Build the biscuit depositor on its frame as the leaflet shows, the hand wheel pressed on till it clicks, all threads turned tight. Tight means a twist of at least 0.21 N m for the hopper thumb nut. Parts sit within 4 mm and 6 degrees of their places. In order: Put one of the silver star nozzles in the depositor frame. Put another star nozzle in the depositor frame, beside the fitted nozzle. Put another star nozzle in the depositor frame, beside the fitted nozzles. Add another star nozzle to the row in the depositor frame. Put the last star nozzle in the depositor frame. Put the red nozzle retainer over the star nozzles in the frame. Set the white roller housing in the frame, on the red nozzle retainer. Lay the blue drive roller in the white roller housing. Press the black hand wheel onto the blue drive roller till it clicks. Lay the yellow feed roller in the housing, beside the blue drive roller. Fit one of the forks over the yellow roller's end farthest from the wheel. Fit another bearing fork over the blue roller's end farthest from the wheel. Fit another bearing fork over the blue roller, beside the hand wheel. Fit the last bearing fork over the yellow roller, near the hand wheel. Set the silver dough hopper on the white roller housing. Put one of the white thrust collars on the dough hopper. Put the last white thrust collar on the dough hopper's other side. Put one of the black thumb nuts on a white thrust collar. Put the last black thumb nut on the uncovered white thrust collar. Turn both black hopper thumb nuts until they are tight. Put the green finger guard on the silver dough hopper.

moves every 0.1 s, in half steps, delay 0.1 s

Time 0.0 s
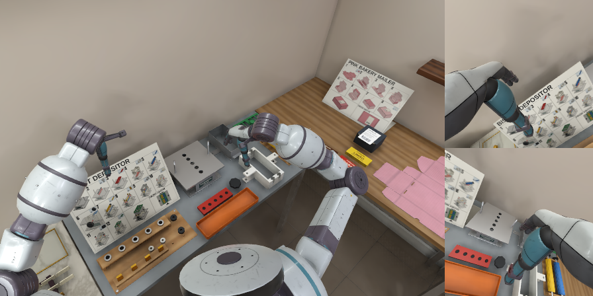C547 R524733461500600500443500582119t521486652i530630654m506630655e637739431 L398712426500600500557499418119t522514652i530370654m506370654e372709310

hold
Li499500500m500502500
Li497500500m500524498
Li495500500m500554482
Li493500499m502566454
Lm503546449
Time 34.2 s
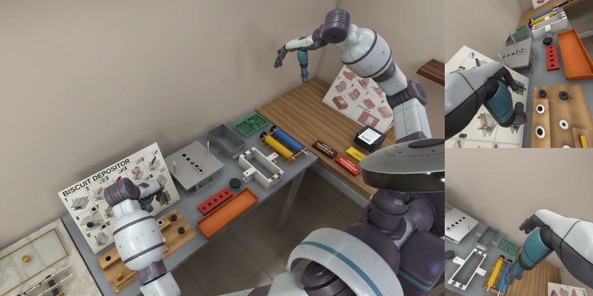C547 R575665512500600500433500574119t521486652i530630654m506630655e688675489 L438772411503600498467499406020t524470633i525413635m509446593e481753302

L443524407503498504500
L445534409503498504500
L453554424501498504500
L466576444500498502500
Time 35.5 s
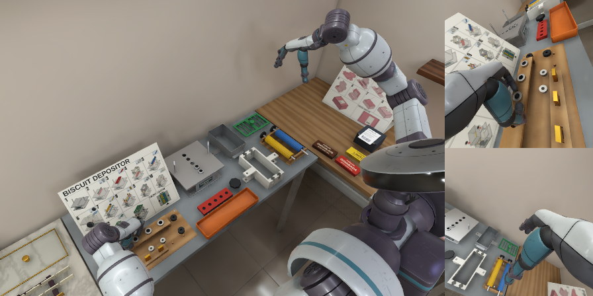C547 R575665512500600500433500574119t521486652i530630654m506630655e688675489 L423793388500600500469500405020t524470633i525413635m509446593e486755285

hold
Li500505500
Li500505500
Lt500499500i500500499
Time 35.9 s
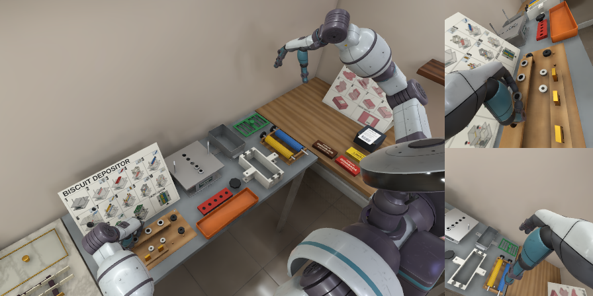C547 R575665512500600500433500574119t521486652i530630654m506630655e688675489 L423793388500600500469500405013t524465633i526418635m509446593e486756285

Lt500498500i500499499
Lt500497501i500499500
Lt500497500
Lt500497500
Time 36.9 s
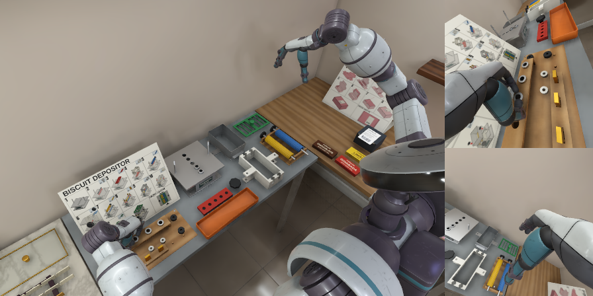C547 R575665512500600500433500574119t521486652i530630654m506630655e688675489 L424790388500600500469500405009t525462633i526420635m509446591e486755285

L522414539t500496498i500504498
L532428560500502500500t500495498i501505498m500500498
L541448577
L544464589500502500500t501494498i501506498
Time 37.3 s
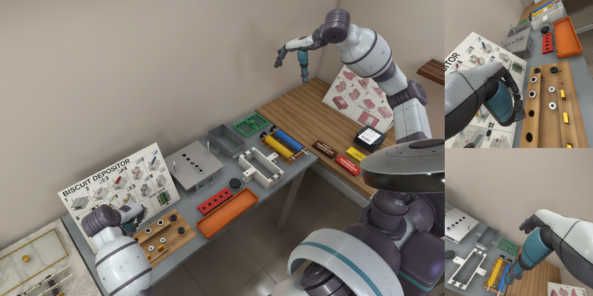C547 R575665512500600500433500574119t521486652i530630654m506630655e688675489 L429772398499600500468500405009t524462633i526420635m509445588e481751292

L547476593500504500500t501493498m500500499
L549480592t501492497i501507497
L549482592502502500500e506506576
L549482592502502500500t501491496i502509496m500500499e509506578
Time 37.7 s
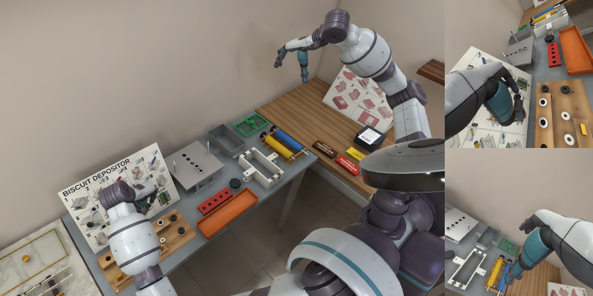C547 R575665512500600500433500574119t521486652i530630654m506630655e688675489 L438767415499600499466499406008t524462633i526420635m509445587e480751304

L549482592502504500500e509500578
L549484592
L549482592500502500500t501489496i501510496m500500499
L551484592500502500500
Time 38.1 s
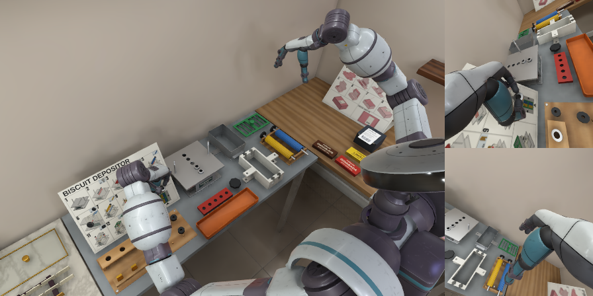C547 R575665512500600500433500574119t521486652i530630654m506630655e688675489 L448764435500600500464500407008t525462633i527420635m509445586e482751321

L551482592502502502500t501488495i502511495m500500499
L549482592502504502500t501488494i502512494m500500499
L549482592
L549482592t501487494i502514494m500500499
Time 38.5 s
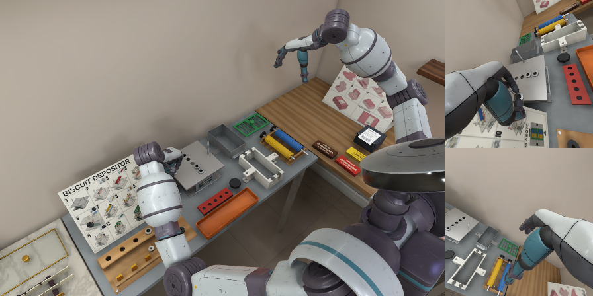C547 R575665512501600500433500574119t521486652i530630654m506630655e688675489 L459760455500600500462500407008t525461634i526420636m509445585e484748338

L549490592502502500500
L549500590502504500500t501485493i503515493m500500499
L543526579
L532556558
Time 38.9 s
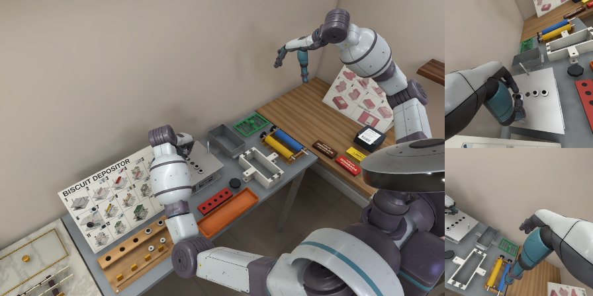C547 R575665512500600500433500574119t521486652i530630654m506630655e688675489 L469758475500600500460500408008t525461634i526420636m509445584e489744354

L519570534t501484492i502516492m500500499
L506560511502500502500
L500536500t501483491i503517491
L499518496
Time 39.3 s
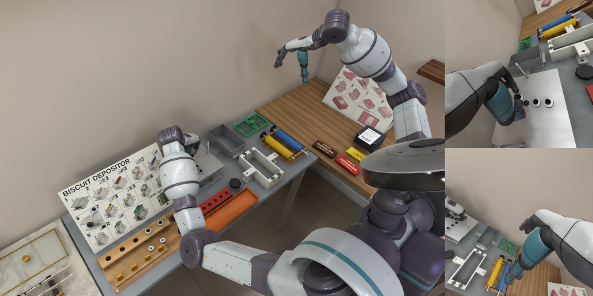C547 R575665512500600500433500574119t521486652i530630654m506630655e688675489 L474770484500600500460500408008t524461634i526420636m509445583e494746360

Lt502482491i504518491m500500499
L500500500
Lt502481490i503519490
L498502502495500495500
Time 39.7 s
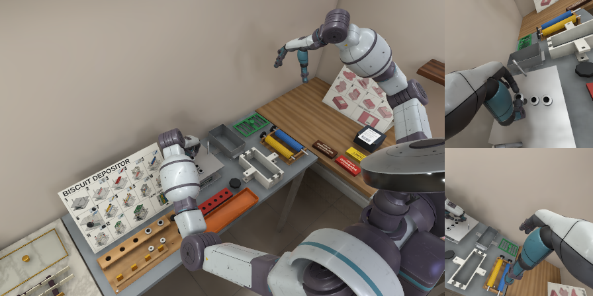C547 R575665512500600500433500574119t521486652i530630654m506630655e688675489 L474772483500600501460501408008t524461634i528420636m509445582e494747359

L497506505488500484500t502480489i503520489m500499499
L497512506485500480500
L499526506486500484500t502478489i504521489m500500499
L501532504491500491500
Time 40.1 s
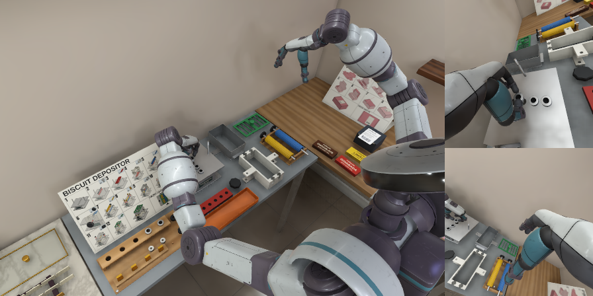C547 R575665512500600500433500574119t521486652i530630654m506630655e688675489 L474775484510599493460497408008t524461634i526420636m509445581e494742365

L500534500
L500524500t503477488i504522488m500500499
L500512498
L500502500t504476487i505523487m500499499
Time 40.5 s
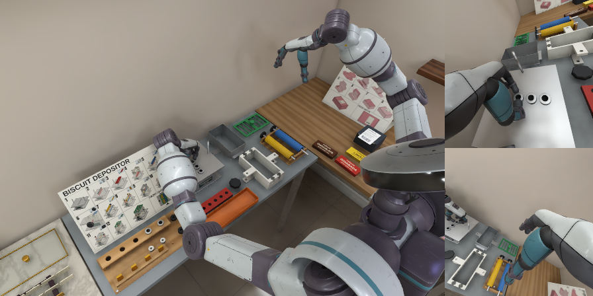C547 R575665512500600500433500574119t521486652i530630654m506630655e688675489 L474781484513599490460496408008t523461634i526420636m509445581e495743366

hold
hold
Lt502487494i503513494
Lt499500500i500501500
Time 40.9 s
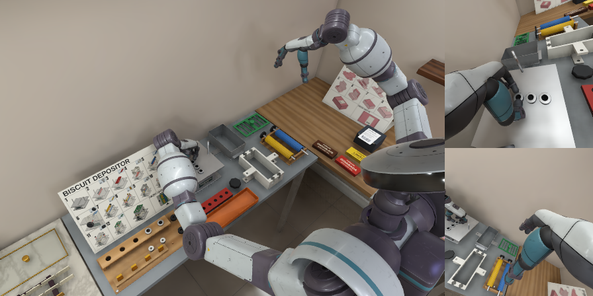C547 R575665512500600500433500574119t521486652i530630654m506630655e688675489 L474781484513599490460496408008t524461634i526420636m509444580e495743366

Lt500501500i500499500
Lt500501500i499499500
Lt500502500i499498500
Lt500504500i499497500m500501504
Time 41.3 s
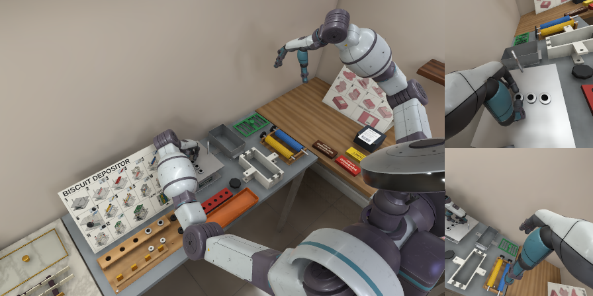C547 R575665512500600500433500574119t521486652i530630654m506630655e688675489 L474781484513599490460496408010t524463634i526419636m509444580e495743366

Lt500507500i499494499m500500507
Lt500507500m500500507
Lm500500507
Li500499500m500501506
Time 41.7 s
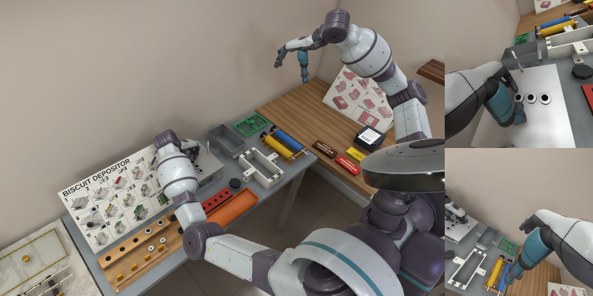C547 R575665512500600500433500574119t521486652i530630654m506630655e688675489 L474781484513599490460496408020t523469634i525414635m509445587e495743366

L500486498t501500499
L501462496m500500502
L505442481502498502500m500500501
L514434456505496505500
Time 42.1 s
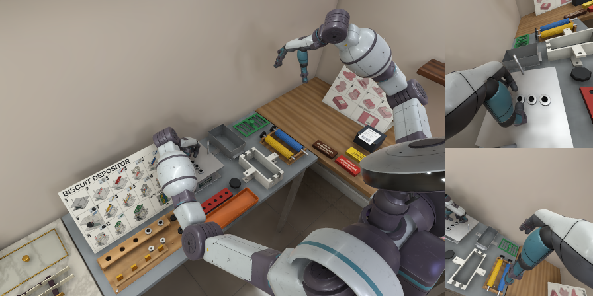C547 R575665512500600500433500574119t521486652i530630654m506630655e688675489 L475774483512599491460496408020t524470633i525413635m509445592e494743364

L522448426505494509500
L530472407508494511500
L524494396507494509500
L509506392505494507500e501556391
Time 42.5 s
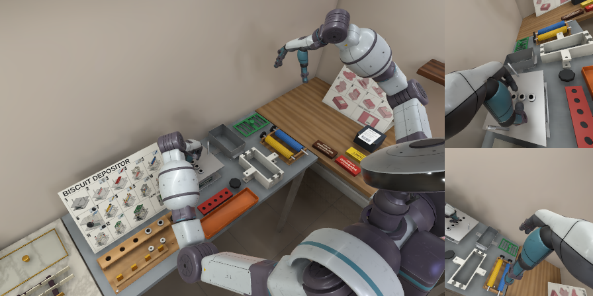C547 R575665512500600500433500574119t521486652i530630654m506630655e688675489 L479766468505600496464498407020t524470633i525413635m509446592e492750350

L490510394505494507500
L470514399503496506500
L451514404500498502500
L437514410
